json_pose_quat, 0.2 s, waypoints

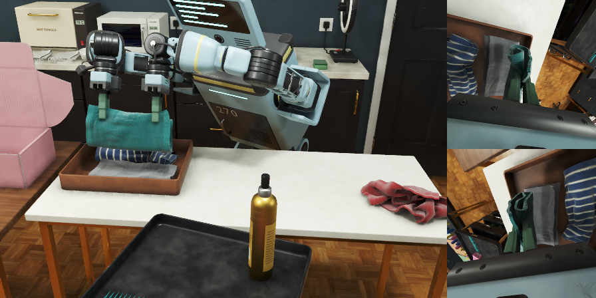R 645 -124 1008, 34 19 -92, -79 -47 -39, 7. L 569 18 1008, 33 19 -92, 80 47 38, 7. Base. Camera 1422 887 1477, -73 -53 -43, -59 81 1
{"right": {"position": [0.645, -0.124, 1.008], "rotation": [0.169, -0.851, 0.487, -0.100], "gripper": 0.007}, "left": {"position": [0.569, 0.018, 1.008], "rotation": [0.099, 0.488, 0.851, 0.167], "gripper": 0.007}, "base": [0.000, 0.000, 0.000]}

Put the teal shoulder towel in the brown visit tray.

{"right": {"position": [0.651, -0.121, 0.999], "rotation": [0.169, -0.850, 0.488, -0.100], "gripper": 0.006}, "left": {"position": [0.575, 0.021, 1.000], "rotation": [0.098, 0.490, 0.850, 0.168], "gripper": 0.004}}
